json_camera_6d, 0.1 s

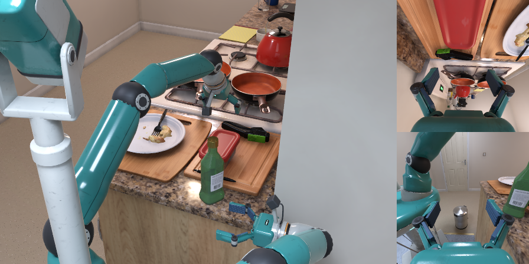R 62 220 1165, -94 -18 29, 35 -51 79, 94. L 77 -77 1491, 19 50 84, -92 -21 34, 96. Camera 938, 0 -84 -54
{"right": {"position": [0.062, 0.220, 1.165], "rotation": [-0.005, -0.841, -0.541, 0.347, -0.509, 0.787], "gripper": 0.094}, "left": {"position": [0.077, -0.077, 1.491], "rotation": [-0.352, 0.837, -0.420, -0.916, -0.214, 0.340], "gripper": 0.096}}

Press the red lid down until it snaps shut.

{"done": true}
